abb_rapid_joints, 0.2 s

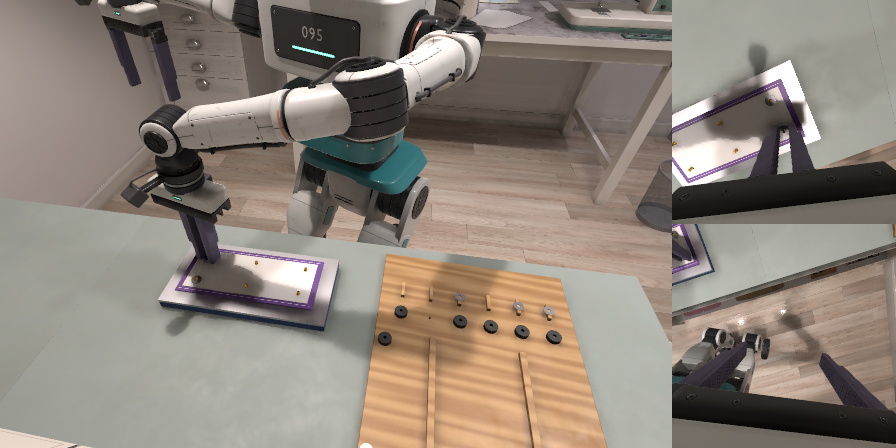R joints 118 79 -88 128 -66 110 -127, 299 -329 230, 0 0 -100, 0 -100 0, 128. L joints 96 5 -107 77 -80 76 79, 478 -15 43, 0 0 -100, 16 -99 0, 16. Torso joints 317. Base. Camera 766 479 587, -61 -42 -67, -57 82 0
T_ROB_R: MoveAbsJ [118.4,79.4,-87.8,128.2,-66.2,109.8,-126.8], vmax, fine, tool0;
T_ROB_R: g_MoveTo 128.0;
T_ROB_L: MoveAbsJ [96.4,5.4,-106.6,77.3,-79.9,76.1,79.0], vmax, fine, tool0;
T_ROB_L: g_MoveTo 16.4;
Set_torso [317.4];
Set_base [0.0,0.0,0.0];

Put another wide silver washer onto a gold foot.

T_ROB_L: MoveAbsJ [96.4,5.4,-106.6,77.3,-79.9,76.0,79.0], vmax, fine, tool0;
T_ROB_L: g_MoveTo 28.4;
Set_base [-0.2,0.0,0.0];
